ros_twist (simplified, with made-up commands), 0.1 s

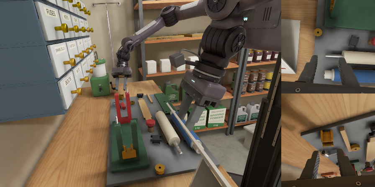R 596 -343 73, 18 63 -76, -96 28 0, 33. L 442 166 145, 34 -5 -94, -1 -100 5, 39. Base. Camera 596 495 371, -12 -92 -38, -99 16 -7

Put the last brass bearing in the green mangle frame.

right_twist: {linear: {x: 0.004, y: 0.020, z: -0.062}, angular: {x: 0.00, y: 0.00, z: 0.00}}
right_gripper: {position: 0.033}
left_twist: {linear: {x: 0.000, y: 0.000, z: 0.000}, angular: {x: 0.00, y: 0.00, z: 0.00}}
left_gripper: {position: 0.039}
cmd_vel: {linear: {x: 0.000, y: 0.000}, angular: {z: 0.00}}
